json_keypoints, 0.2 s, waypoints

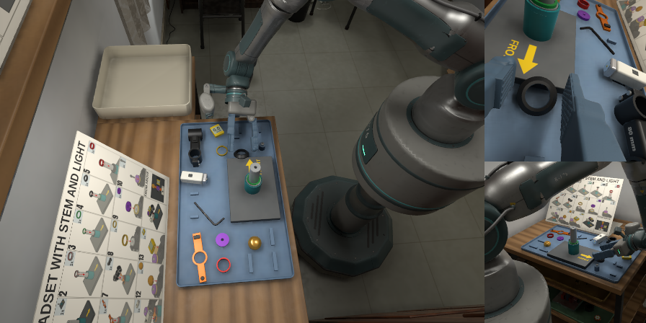R 565 126 49, -14 85 -50, 97 21 9, 54. Camera 464 571 801, 8 -48 -88, -98 -22 3
{"arm": {"points": [581.7, 23.7, 109.2, 528.9, 118.1, 45.5, 600.7, 133.8, 51.8]}}

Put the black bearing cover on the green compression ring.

{"arm": {"points": [580.2, 24.3, 104.9, 527.9, 118.8, 40.8, 599.9, 134.1, 47.2]}}
